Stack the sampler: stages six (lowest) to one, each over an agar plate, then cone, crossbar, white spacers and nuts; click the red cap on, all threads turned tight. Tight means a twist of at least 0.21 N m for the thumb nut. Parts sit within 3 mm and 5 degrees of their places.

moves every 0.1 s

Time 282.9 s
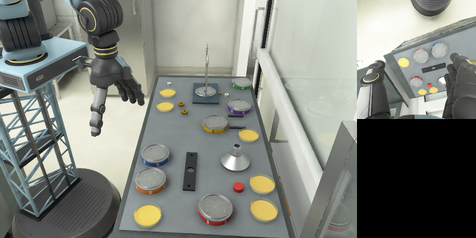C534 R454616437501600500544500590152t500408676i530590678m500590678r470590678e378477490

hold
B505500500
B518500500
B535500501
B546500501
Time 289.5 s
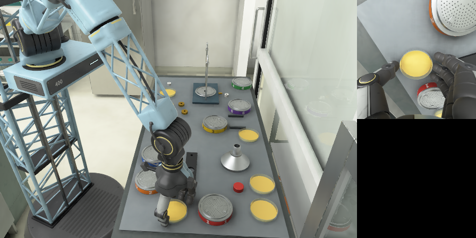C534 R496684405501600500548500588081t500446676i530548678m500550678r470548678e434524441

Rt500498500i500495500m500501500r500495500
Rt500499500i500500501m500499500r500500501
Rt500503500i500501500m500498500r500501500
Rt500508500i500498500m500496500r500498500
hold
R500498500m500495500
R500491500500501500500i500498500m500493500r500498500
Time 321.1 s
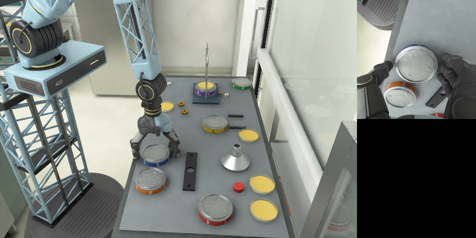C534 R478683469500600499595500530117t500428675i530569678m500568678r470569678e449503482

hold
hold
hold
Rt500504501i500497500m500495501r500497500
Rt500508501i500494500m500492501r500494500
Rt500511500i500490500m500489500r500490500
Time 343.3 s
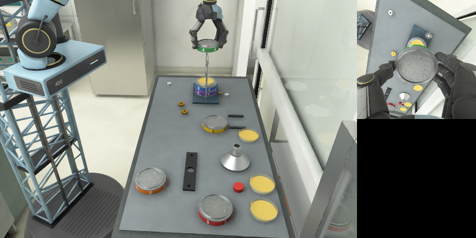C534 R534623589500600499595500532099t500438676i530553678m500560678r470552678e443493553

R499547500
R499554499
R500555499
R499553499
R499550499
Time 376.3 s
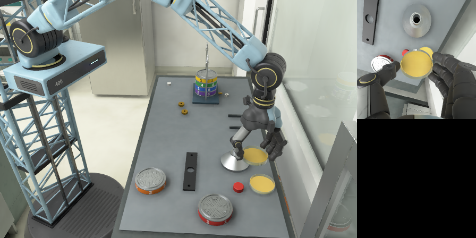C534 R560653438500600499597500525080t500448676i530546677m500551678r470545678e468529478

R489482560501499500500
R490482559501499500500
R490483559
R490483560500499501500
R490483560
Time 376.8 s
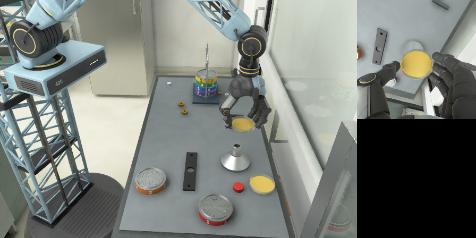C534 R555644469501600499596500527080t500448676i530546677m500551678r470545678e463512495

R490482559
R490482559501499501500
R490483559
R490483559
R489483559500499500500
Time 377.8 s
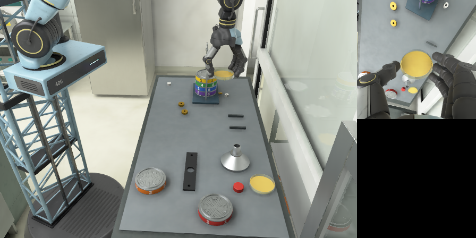C534 R544626530500600499596500529080t500448676i530546677m500551678r470545678e449493525

R489482559501499500500
R490482559
R490483559
R490483559500499501500
R490483559
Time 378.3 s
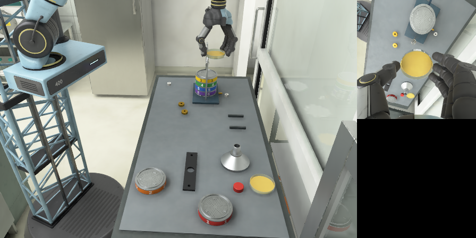C534 R539617561500600499595500531080t500448676i530546677m500551678r470545678e443489537

R490483559500499500500
R490487558
R490494557
R492505545501499500500e501505522
R496516525
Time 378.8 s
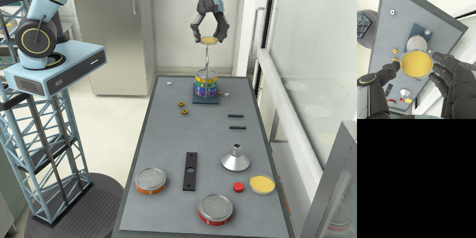C534 R534615588500600499595500532080t500448676i530546677m500551678r470545678e441490549

R498518508
R499510500500500500500
hold
hold
hold
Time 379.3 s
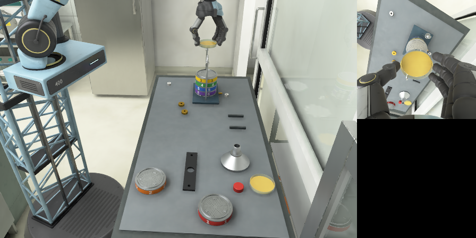C534 R534618589500600499595500532080t500448676i530546677m500551678r470545678e442491551

R500513499
R500527499
R500544500
R500553500
R499557499
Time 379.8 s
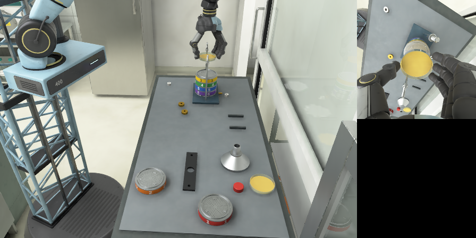C534 R534638589500600499595501532080t500448676i530546677m500551678r470545678e449497553

R499553499
R499540499
R499526499
R500515499
R499511499
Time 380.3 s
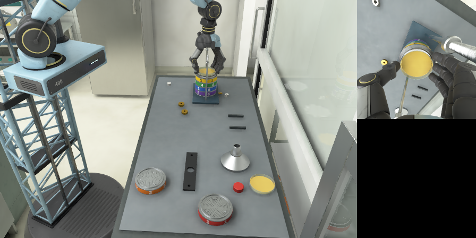C534 R534654589500600499595500532080t500448676i530546677m500551678r470545678e457506556

R500506500
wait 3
Rt500503500m500496500
Rt500499500m500499500
Ri500501500m500501500r500501500
Rt500499500
R500499500t500499500i500502500m500501500r500502500
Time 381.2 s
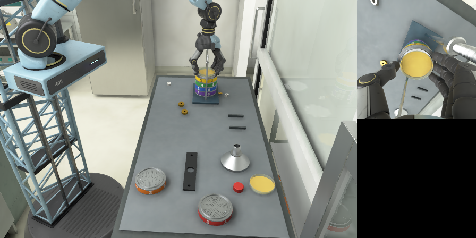C534 R534655589500600499595500532083t500446675i530547677m500552678r470546678e457506556

R500499500t500498500i500502500m500501500r500502500
Rt500495500i500506500m500505500r500506500
Rt500492500i500511500m500508500r500512500
Rt500490500i500513501m500510500r500514500
Rt500489500i500513500m500511500r500514499
Rt500488500i500512500m500511500r500512499
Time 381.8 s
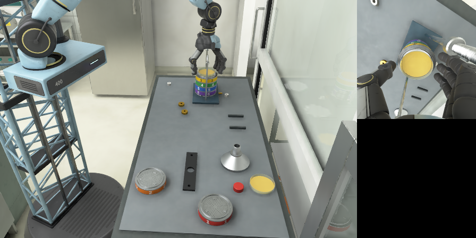C534 R534655589500600499595500532107t500434676i530562678m500565678r470562678e457506556

Rt500492500m500507500
Rt500496500i500505500m500503500r500505500
hold
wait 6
R500493499
R500481499
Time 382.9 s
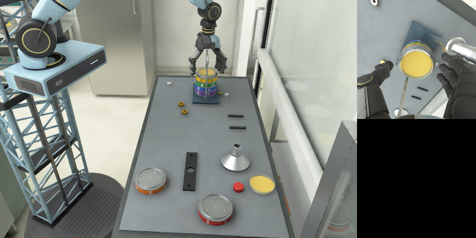C534 R534654589500600499595500532117t500429676i530568678m500569678r470569678e457506556

R500465500
R499451500
R498442497
R497440491
R493445480
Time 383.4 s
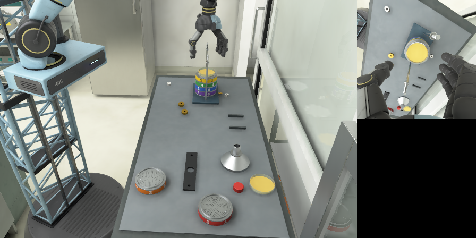C534 R533629588501600499595499532117t500429676i530568678m500569678r470569678e446494551

R488453467
R483468455
R480484447
R478499443
R478508443
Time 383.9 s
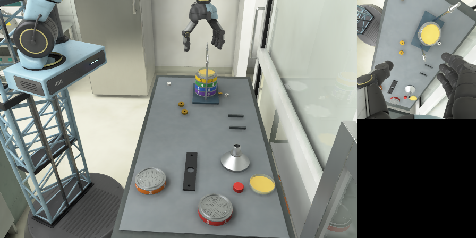C534 R525616565501600499595499532117t500429676i530569678m500569678r470569678e432482539

R478512443500499501500
R478513443
R478514443
R478514443
R478514443
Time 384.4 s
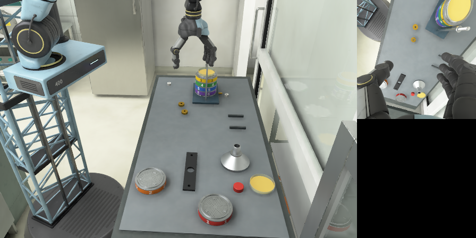C534 R513623535500600500594500533117t500429676i530569678m500569678r470569678e426478527

R478513443
R478513443
R478513443e496499484
R478514444
R478514444
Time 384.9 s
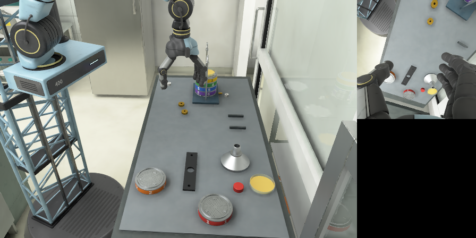C534 R502630506500600500594500533117t500429676i530569678m500569678r470569678e423477517

R478514443
R479513443500500500500
R478513444
R478514444
R478514443
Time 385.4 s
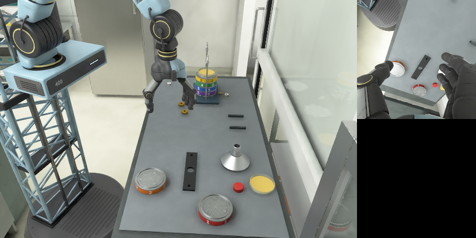C534 R491637476501600500594500534117t500429676i530569678m500569678r470569678e423479504

R479514443
R479515444
R479519445
R480527449
R483536455
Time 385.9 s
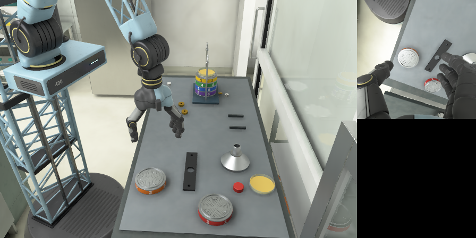C534 R480647448500600500594500533117t500429676i530569678m500569678r470569678e425484487

R486545465
R491552476499499500500
R494549487
R498539496
R500523500
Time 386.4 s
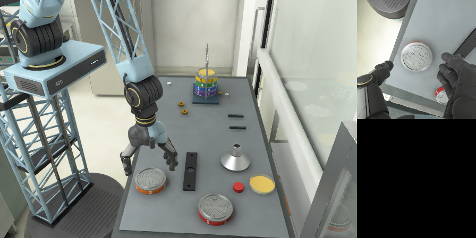C534 R475670436500600500594500534117t500429676i530569678m500569678r470569678e435499471

R500510501
hold
hold
hold
hold
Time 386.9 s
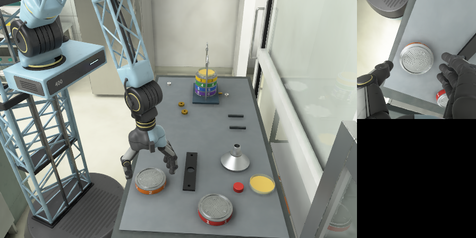C534 R475673436500600499594500534117t500429676i530569678m500569678r470569678e437500470

R500508499
R500517499
R501522499
R500521499
R500516500
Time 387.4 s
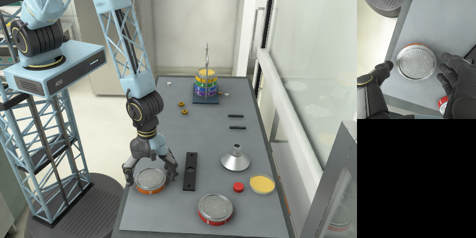C534 R475682436500600499594500534117t500429676i530569678m500569678r470569678e441506466

R499512500
hold
hold
hold
hold
Rt500505500i500498500m500498500r500498500
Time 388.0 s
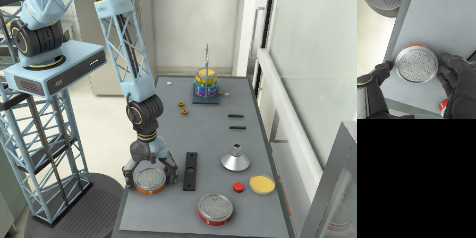C534 R475684436500600499594500534117t500429676i530569678m500569678r470569678e442508465

Rt500508500i500494500m500495500r500494500
Rt500511500i500491500m500492500r500491500
Rt500510500i500489500m500490500r500489500
Rt500498500i500494500m500489500r500489500
Rt500493500i500494500m500500501r500494500
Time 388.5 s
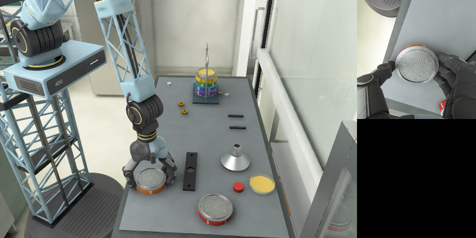C534 R475684436500600499594500534103t500435676i530558678m500562678r470556678e442508465

Rt500497500i500499500m500499500r500500501
Rt500504500i500498500m500498500r500500501
Rt500513500i500494500m500493500r500495500
Rt500515500i500492500m500491500r500492499
R500499501
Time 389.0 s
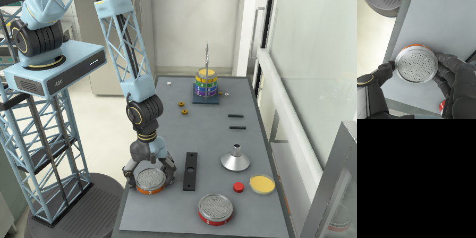C534 R475684436500600499594500534101t500437676i530553678m500561678r470552678e442508465

R500492501t500514500i500493500m500488500r500494500e498494507
R502483504i500493500e495487512
R507475518i500493500m500488500r500494500e496481523
R514472535
R519472548
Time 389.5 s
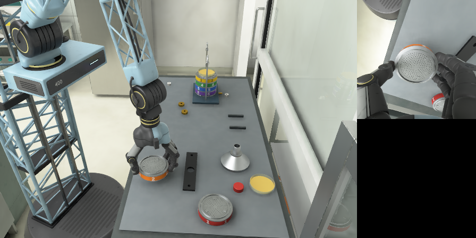C534 R479674445500600499594500534100t500437676i530552678m500561678r470552678e441501474

R520472553
R520472553
R520472553
R521472554500501500500
R521473554
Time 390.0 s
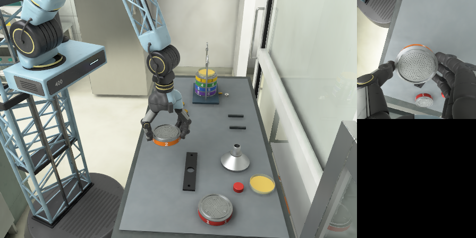C534 R490659473500600499594500533100t500437676i530553678m500561678r470552678e440490497

R521473554
R521473553
R520473553
R520473553
R521473553
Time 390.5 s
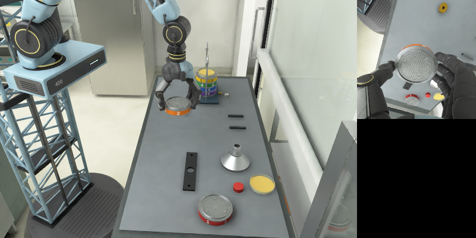C534 R500645501500600499594500533100t500437676i530553678m500561678r470552678e435483516

R521473553e491493530
R521473554
R521473554
R521473553
R521473553
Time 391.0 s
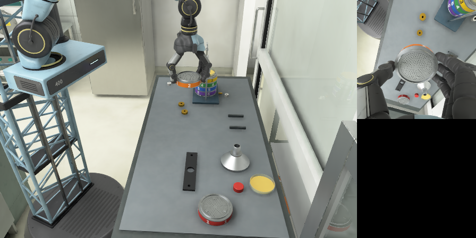C534 R511631529500600499594500533100t500437676i530553678m500561678r470552678e430480530

R521473554
R521473554500501500500
R520473553
R520473553
R521473553
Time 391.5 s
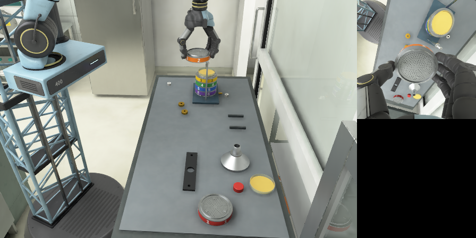C534 R522617557500600499595501532100t500437676i530553678m500561678r470552678e430481540

R521473554
R521474554
R520479554
R519498549e516515524
R516517542
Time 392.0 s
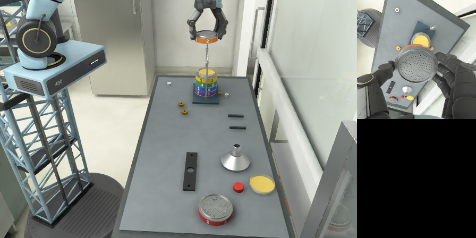C534 R532610584500600499595501532100t500437676i530553678m500561678r470552678e435486550

R510528526
R504526511
R500516500
hold
hold
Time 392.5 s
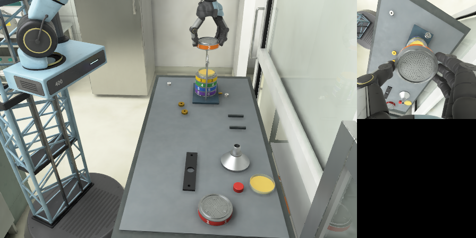C534 R534619589500600499595501532100t500437676i530553678m500561678r470552678e441491555

hold
hold
hold
R500512500
R500526500
R499543499
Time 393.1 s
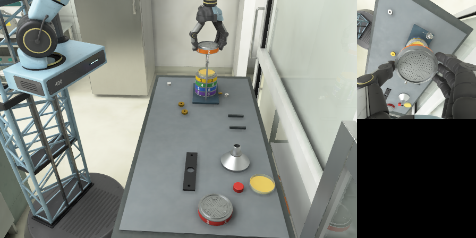C534 R534626589500600499595500532100t500437676i530553678m500561678r470552678e443493556

R500552499
R499556499
R500551500
R499538500
R499525500
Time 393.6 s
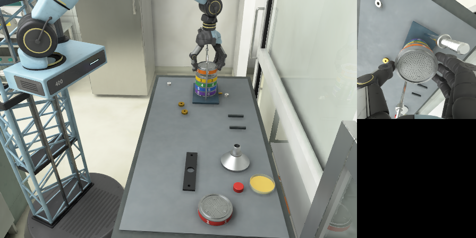C534 R534651589500600499595501532100t500437676i530553678m500561678r470552678e454504560

R499515499
R499511499
hold
hold
R499500500
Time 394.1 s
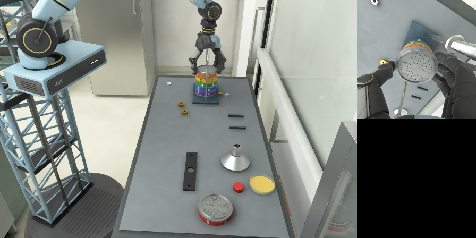C534 R534654589500600499595500532100t500437676i530552678m500560678r470552678e456506560

hold
Rt500511500i500495499m500491500r500496500
Rt500504500i500498500m500497500r500499500
Rt500499500i500501500m500501500r500501500
R500499500
Rt500499500i500501500m500501500r500501500
Ri500501500m500501500r500501500
Rt500497500i500503500m500503500r500503500
Rt500494500i500509500m500506500r500510500
Rt500492500i500513500m500509500r500514500
Rt500496500m500506500
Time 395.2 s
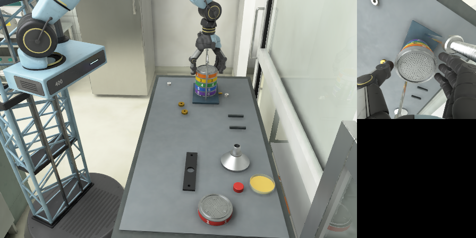C534 R534654589500600499595500532117t500429676i530564678m500569678r470564678e456506560

Rt500499500m500502500
Rt500502500m500499500
Rm500498500
Rm500497500
Rm500498500
hold
R500497500
R500487500
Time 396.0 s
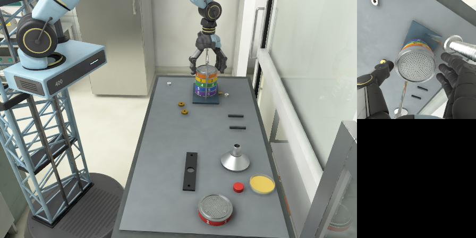C534 R534654589500600499595500532114t500431676i530567678m500568678r470567678e455506560

R500474499
R500458497
R501447492e477476491
R505445481
R508452468500499500500
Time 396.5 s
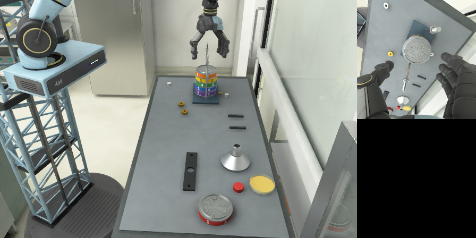C534 R535630584501600499595500533114t500431676i530567678m500568678r470567678e446496556

R512470452500497501500
R513488443500496501500
R514506440500495501500
R514514441500495500500
R514519441500494500500
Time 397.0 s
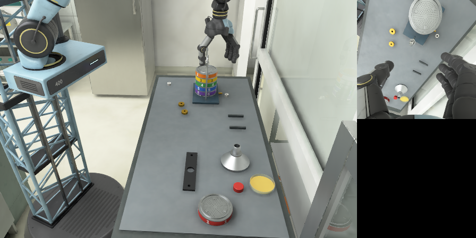C534 R542628555500600500592500540114t500431676i530567678m500568678r470567678e448493542

R513520441500494500500
R513520442500495500500
R514519442500495499500
R514520442500495499500
R513520442500495500500
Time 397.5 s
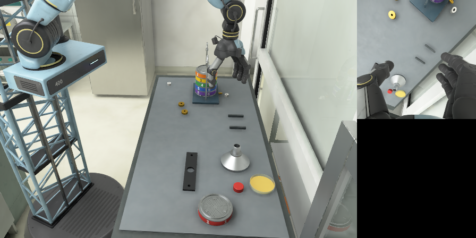C534 R549639525500600500587500549114t500431676i530567678m500568678r470567678e456500526

R513520442499495500500
R514519442499494500500
R513520443500494499500
R513520442500494499500e514521471
R513520442500495499500
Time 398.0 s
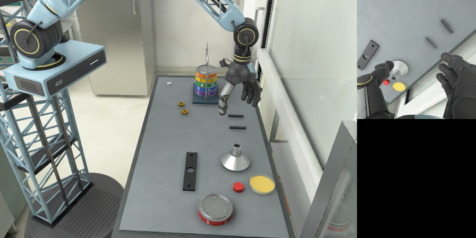C534 R556649494500600500581500558114t500431676i530567678m500568678r470567678e464510510

R514520443500495500500
R514520442500495500500
R513520441500495500500
R513520442500495499500
R513520443499494499500
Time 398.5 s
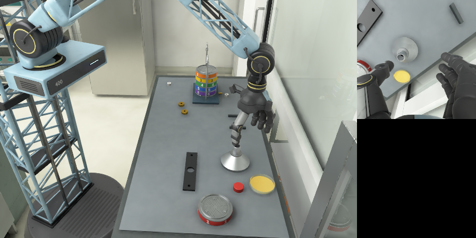C534 R563660464500600500576500565114t500431676i530567678m500568678r470567678e471525493

R514520443499494499500
R514520443500494499500
R513520443500495499500
R512519446500495499500
R509519462
